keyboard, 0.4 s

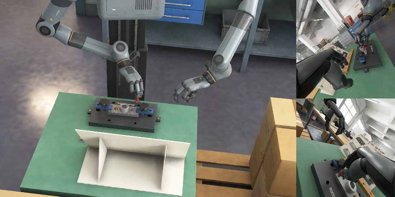R 11 1242 1413, 14 95 -29, 46 -33 -83, 6, tips 17 36 123, 24 58 124, 6 59 125, -13 42 56. L 213 1202 1347, -32 94 -13, 87 34 35, 45, tips 17 -16 123, 26 -77 125, 6 -77 125, -13 -40 67. Base. Camera 1350, 3 67 74, 100 -5 0

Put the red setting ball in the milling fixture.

R> d7 f28 w17 q7 x6
